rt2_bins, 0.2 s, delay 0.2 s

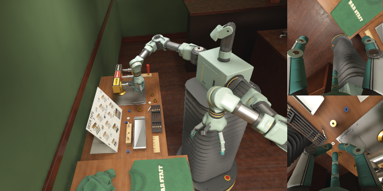R 418 -418 181, -4 4 -100, -6 -100 -3, 20, tips 0 -18 147, 15 9 147, -16 9 147. L 334 358 450, 0 0 -100, 84 -54 0, 142, tips 0 82 147, 71 -41 147, -71 -41 147. Base. Camera 758 808 1204, -22 -73 -65, -93 35 -8

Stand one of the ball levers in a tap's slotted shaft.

0 125 140 112 132 127 157 219 128 128 128 128 128 128 128 128 128 128 128 128 128 128 128 0 128 128 128 128 128 128 128 128 128 128 128 128
